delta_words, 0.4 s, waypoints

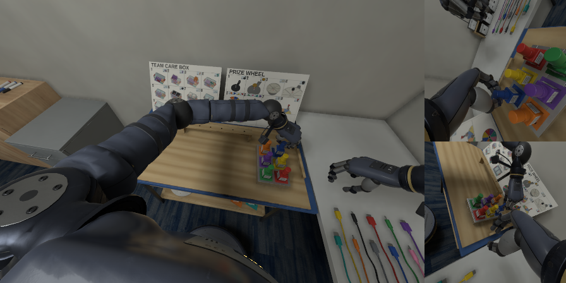R 406 436 167, 0 100 0, -53 1 85, 26, tips 15 26 124, 24 67 125, 6 68 125, -10 40 66, -22 39 59. L 320 507 378, 19 93 31, -87 2 49, 15, tips 15 -31 124, 24 -61 125, 7 -61 125, -10 -43 56, -22 -42 51. Base. Head 23 53. Camera 630, 0 79 61, 100 0 0

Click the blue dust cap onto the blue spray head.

R right 0t500500500m500500500r500500500l500500500 L down 3 close 14t502487496i498508497m500505498r499501500l500500500 B500500500
